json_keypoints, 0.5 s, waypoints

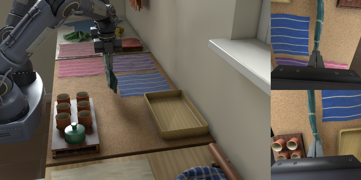R 459 31 180, 3 0 -100, 100 0 3, 2. L 459 212 180, 3 0 -100, -100 1 -3, 2. Base. Camera 342 -1169 676, 16 88 -45, 98 -19 -1
{"right": {"points": [455.5, 31.0, 299.5, 448.1, 30.6, 179.3, 470.0, 30.6, 179.9]}, "left": {"points": [455.0, 212.2, 299.6, 447.7, 211.9, 179.3, 469.5, 211.8, 179.9]}, "base": [0.0, 0.0, 0.000]}

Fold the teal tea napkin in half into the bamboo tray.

{"right": {"points": [485.3, -15.9, 299.0, 486.4, -16.7, 178.6, 506.3, -16.7, 180.5]}, "left": {"points": [485.1, 164.9, 299.2, 486.4, 164.2, 178.8, 506.3, 164.1, 180.6]}}
